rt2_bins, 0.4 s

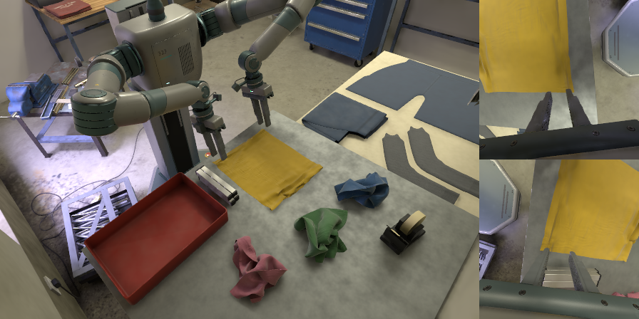R 483 -119 66, 26 1 -96, 96 7 26, 45. L 479 136 61, 28 1 -96, -96 -1 -28, 32. Base. Camera 1134 -585 887, -51 45 -73, 70 71 -5

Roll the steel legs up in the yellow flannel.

0 137 115 137 121 140 182 150 146 145 141 127 142 128 191 128 128 128
